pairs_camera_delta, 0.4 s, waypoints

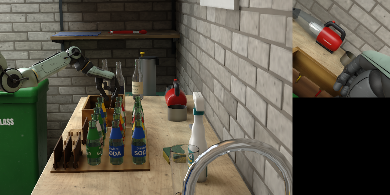R -170 -3 2149, 20 95 22, 98 -21 0, 9, tips 19 41 148, 30 69 150, 8 69 149, -13 51 67. Base. Camera 1466, -1 -98 -22

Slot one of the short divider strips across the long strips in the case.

position x=-34 y=-44 z=-149 rotation rx=+0.0 ry=+1.4 rz=-4.9 grip=+3 thumb thumb_x=+0 thumb_y=+0 thumb_z=+0 index index_x=+1 index_y=+3 index_z=+0 middle middle_x=+0 middle_y=+3 middle_z=+1 ring ring_x=+0 ring_y=-3 ring_z=+12 | base forward=+0 left=+0 turn_left=+0.0
